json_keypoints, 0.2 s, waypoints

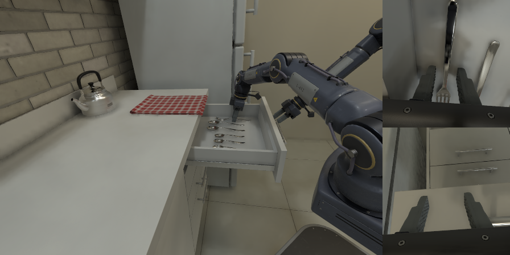R 514 -164 9, 50 50 -70, -71 71 0, 51. L 666 -29 13, 15 15 -98, -70 71 0, 30. Camera 21 639 477, 75 -45 -48, -55 -83 -8
{"right": {"points": [454.1, -224.1, 93.7, 539.4, -188.9, 9.2, 489.5, -139.0, 9.1]}, "left": {"points": [647.8, -46.7, 130.4, 648.4, -11.1, 13.2, 683.2, -46.4, 13.1]}}

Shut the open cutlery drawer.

{"left": {"points": [646.6, -45.9, 150.5, 647.3, -10.4, 33.2, 682.2, -45.7, 33.2]}}
